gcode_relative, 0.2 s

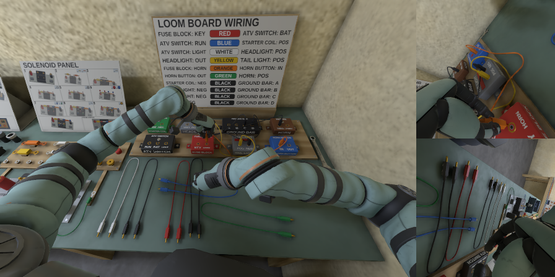R 347 88 146, 71 26 -65, -54 80 -27, 12, tips 14 22 90, 14 57 92, 5 37 62. L 528 139 88, 10 3 -99, -34 94 0, 0, tips 13 -31 104, 13 -50 106, 5 -38 53. Base. Head 14 43. Camera 119 21 546, 65 18 -74, 24 -97 -2

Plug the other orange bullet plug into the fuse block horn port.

T1 G91 G1 X0.0 Y0.0 Z0.0 A0.0 B0.0 C0.0 S12.2
T2 G91 G1 X0.8 Y0.4 Z-6.4 A0.0 B0.0 C0.0 S0.4
